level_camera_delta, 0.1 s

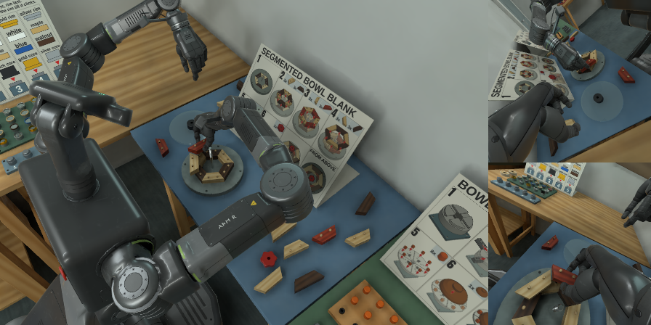R -134 860 738, -22 96 -17, -59 0 81, 12, tips 15 28 124, 15 64 125, 7 45 63, -10 43 56, -22 41 51. L -175 767 957, 0 100 0, -59 0 81, 22, tips 15 -21 124, 15 -72 125, 6 -44 74, -10 -40 66, -21 -39 60. Base. Camera 931, -1 79 61, 100 1 0

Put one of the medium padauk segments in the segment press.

R500500500500501500488t501514496i502487496m500500500r500500500l500500500 L500500500500500500499t500500500i500500500m500500500r500500499l500500500 B500500500
